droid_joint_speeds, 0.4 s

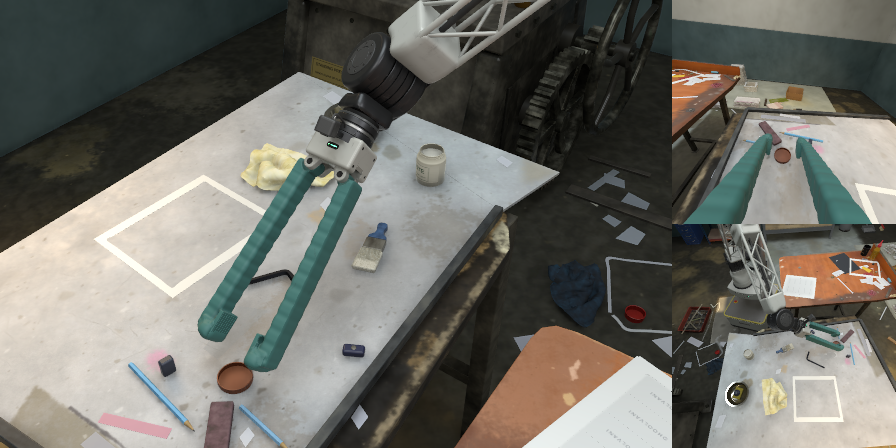R joints -43 37 96 74 49 61, 589 912 69, -25 75 -61, 95 32 0, 62. Torso joints 178. Camera -33 1124 793, 66 -39 -64, -54 -84 -3

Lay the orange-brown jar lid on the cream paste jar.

[-0.03, 0.09, 0.01, 0.11, -0.05, -0.13, 0.68, 0.000]
